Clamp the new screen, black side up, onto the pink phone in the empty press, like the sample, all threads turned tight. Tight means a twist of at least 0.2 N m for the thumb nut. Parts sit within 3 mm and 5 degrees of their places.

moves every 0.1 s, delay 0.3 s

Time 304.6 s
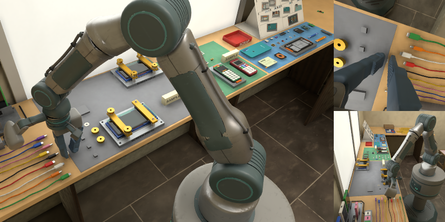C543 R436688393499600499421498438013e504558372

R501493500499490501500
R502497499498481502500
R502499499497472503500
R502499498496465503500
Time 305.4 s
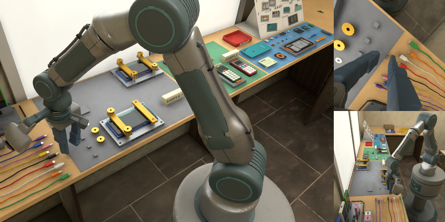C543 R437683393497600493452493412026e507556372

R504498499494463500500
R504498498494464499500
R504499498495466499500
R504499499496471498500
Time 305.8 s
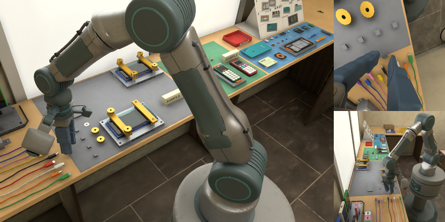C543 R438683392502599483507483402026e505558375

R503499499498481498500
R502499500499490499500
R502499500499496500500
R501499500500499500500
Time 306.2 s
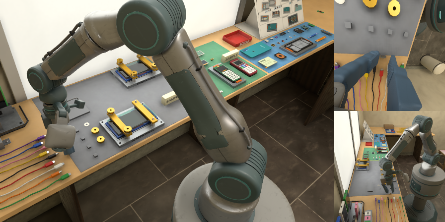C543 R439682392513597479553475419026e501561377

hold
hold
hold
hold
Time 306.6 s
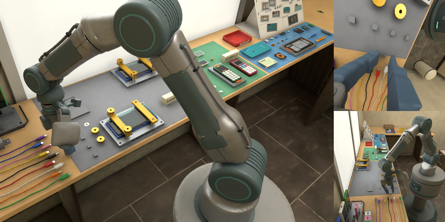C543 R440682392516597480560474424026e500562377

hold
R500503501500500500495
R498507501
R498508501
R500507500
R501507500
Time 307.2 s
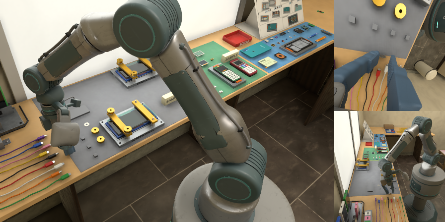C543 R440683392516597480560474424026e499562377

R501507500
R501504501
R500502501500500501497
R500501500
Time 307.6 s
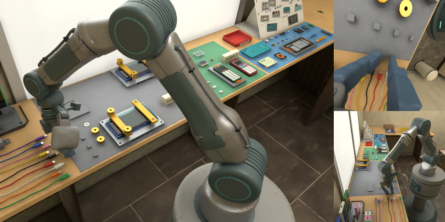C543 R439687392517597480560474424021e497564378

R501501500500500500500
hold
hold
hold
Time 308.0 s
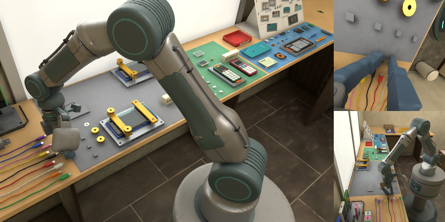C543 R439689392516597480560474424018e496565378

R501499500500500500496
hold
hold
hold
hold
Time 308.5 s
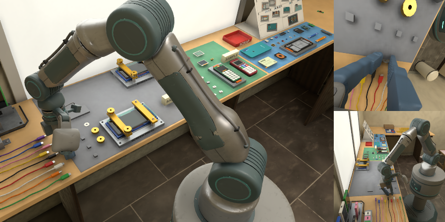C543 R439689392516597480560474424016e496565378

hold
R502493500
R505487502
R515488507499500500500
R525493513498500499500
R529496515498500498500
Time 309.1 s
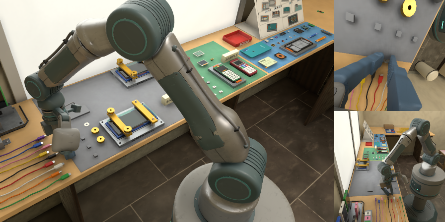C543 R439689392516597480560474424016e497565378

R527498513
R518499508499500499500
R510499504
R504499502
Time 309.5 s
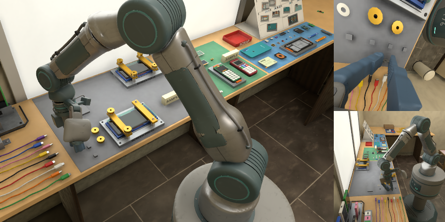C543 R446685397517596478559472425016e502561380

hold
hold
hold
hold
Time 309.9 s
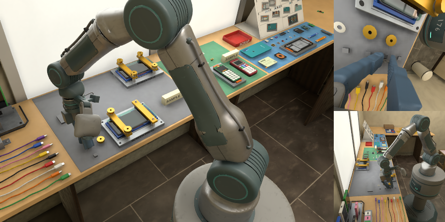C543 R452685400518595477559470425016e504560382

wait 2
R502501500
R504503500
R504503500
R502501500
R502500501
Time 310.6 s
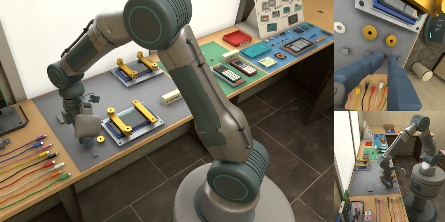C543 R452685400519596477559470425016e504561382

R503500501
R504500502
R504501502
R504502502
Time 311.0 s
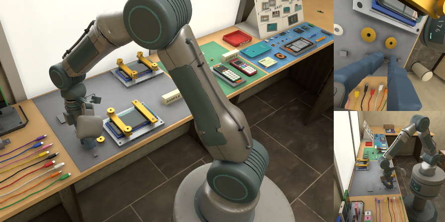C543 R454687401519595477559470425016e504561382

R503503501
R501502500
R499502499
R497502498
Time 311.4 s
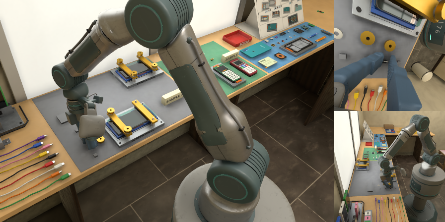C543 R455687402518596477559470425016e504561383

R496503497
R497503497
R498502497
hold
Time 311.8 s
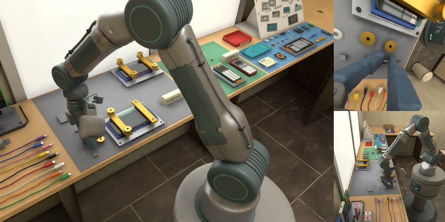C543 R455688402519596477559470425016e504561383

hold
R501498499500500500503
R501498499500500500505
R501497499
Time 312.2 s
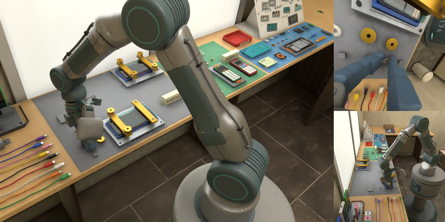C543 R454689401519596477559470425016e503562383

R501497499
hold
hold
hold
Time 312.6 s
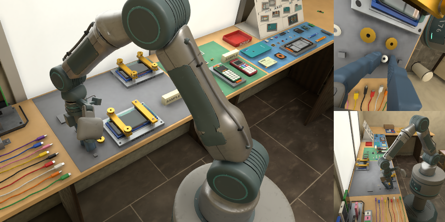C543 R454688401519595477559470425021e503561383

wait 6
R501498499
R502497499500500500509
R501492499
R500487500
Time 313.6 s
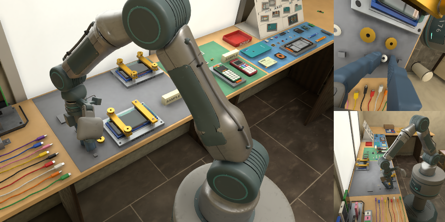C543 R454688401519595477559470425021e503561382

R500486500
R501489500
R501494500
hold
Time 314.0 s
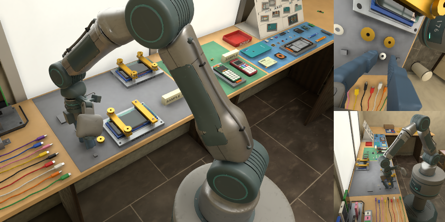C543 R454684401519596477559470425030e505560382

hold
R501499499
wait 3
R501495500
R501491500500501500496
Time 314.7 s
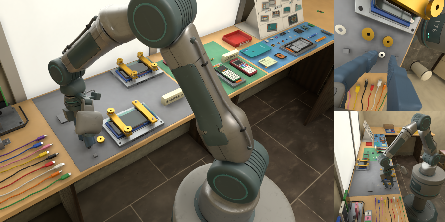C543 R454682401519595477559470425030e506559381

R500493500501508501500
R499497500502517501500
R499499501502526501500
R499499502503533501500
R499499502504536501500
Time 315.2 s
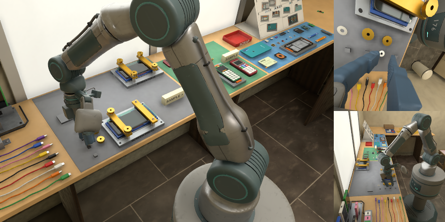C543 R454680401517596477555471422026e508558381

R498499502504536501500
R498499502504536500500
R499499502504536499500
R499499502504536499500
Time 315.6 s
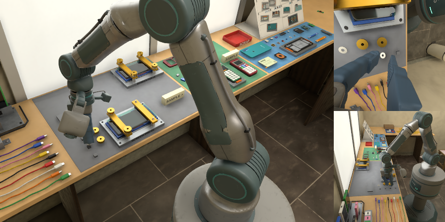C543 R453680401505597476515476404026e512555380

R499499503504536499500
R500499503503536498500
R500498503503537498500
R500499503503537497500
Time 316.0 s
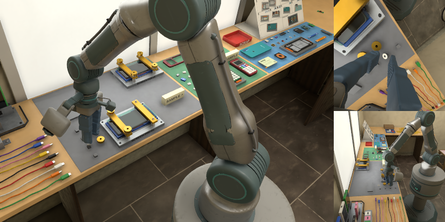C543 R452681402494598483462482409026e516553378

R500499502502536497500
R500499502502536497500
R501499503502536497500
R501499502501536496500
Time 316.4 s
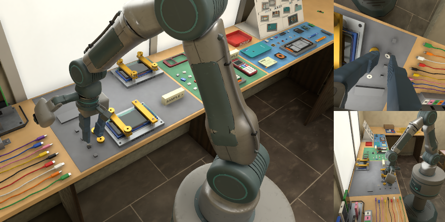C543 R452681404491599492420488442026e518551375

R501499502500537496500
R501499502500537496500
R501499502499536496500
R501499501499536497500
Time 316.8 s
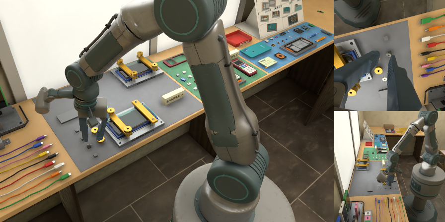C543 R451681405493600498401492485026e518551374

R501500501499536497500
R501503501498532497500
R501508501498527498500
R501508500499518499500
